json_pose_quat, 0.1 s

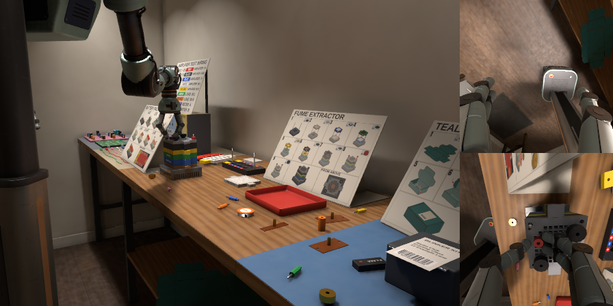R 565 -193 167, 0 0 -100, 63 -77 0, 16, tips 0 -17 146, 12 17 147, -12 16 147. L 367 309 221, 0 0 -100, 0 -100 0, 126, tips 0 75 145, 12 -74 147, -12 -74 147. Base. Camera -797 -615 350, 97 13 -18, 14 -99 0
{"right": {"position": [0.565, -0.193, 0.167], "rotation": [0.000, -0.942, -0.337, 0.000], "gripper": 0.016, "thumb": [0.000, -0.017, 0.146], "index": [0.012, 0.017, 0.147], "middle": [-0.012, 0.016, 0.147]}, "left": {"position": [0.367, 0.309, 0.221], "rotation": [0.001, 1.000, 0.000, -0.001], "gripper": 0.126, "thumb": [0.000, 0.075, 0.145], "index": [0.012, -0.074, 0.147], "middle": [-0.012, -0.074, 0.147]}, "base": [0.000, 0.000, 0.000]}

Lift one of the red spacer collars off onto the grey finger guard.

{"right": {"position": [0.565, -0.192, 0.167], "gripper": 0.024, "thumb": [0.000, -0.021, 0.146], "index": [0.012, 0.020, 0.147], "middle": [-0.012, 0.021, 0.146]}, "left": {"rotation": [0.000, 1.000, 0.000, -0.001]}}
